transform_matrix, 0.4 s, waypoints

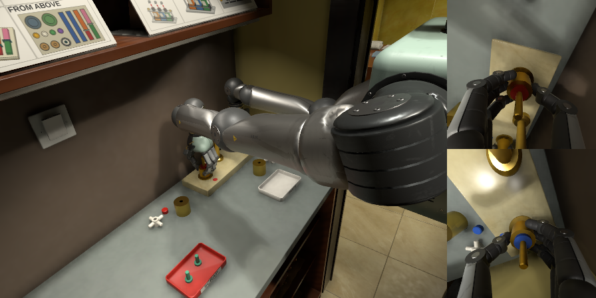R 716 -213 68, -1 -2 -100, 96 -28 0, 33, tips 0 -24 144, 23 15 145, 0 27 147, -23 16 145. L 698 15 67, -1 0 -100, 97 26 -1, 33, tips 0 23 144, 23 -17 145, 0 -28 147, -23 -16 145. Base. Camera 13 564 664, 62 -60 -51, -73 -68 -9
right matrix: 0.285 0.959 -0.005 0.716 0.958 -0.285 -0.017 -0.213 -0.018 0.000 -1.000 0.068; gripper: 0.033; thumb: 0.000 -0.024 0.144; index: 0.023 0.015 0.145; middle: 0.000 0.027 0.147; ring: -0.023 0.016 0.145
left matrix: -0.258 0.966 -0.013 0.698 0.966 0.258 0.000 0.015 0.003 -0.013 -1.000 0.067; gripper: 0.033; thumb: 0.000 0.023 0.144; index: 0.023 -0.017 0.145; middle: 0.000 -0.028 0.147; ring: -0.023 -0.016 0.145
base: 0.000 0.000 0.000

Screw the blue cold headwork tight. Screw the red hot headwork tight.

right matrix: 0.284 0.959 -0.008 0.717 0.959 -0.285 -0.018 -0.213 -0.019 -0.002 -1.000 0.069; gripper: 0.038; thumb: 0.000 -0.027 0.145; index: 0.023 0.018 0.145; middle: 0.000 0.029 0.147; ring: -0.023 0.018 0.145
left matrix: -0.261 0.965 -0.013 0.698 0.965 0.261 0.001 0.016 0.004 -0.012 -1.000 0.068; gripper: 0.038; thumb: 0.000 0.026 0.145; index: 0.023 -0.018 0.145; middle: 0.000 -0.030 0.147; ring: -0.023 -0.019 0.145
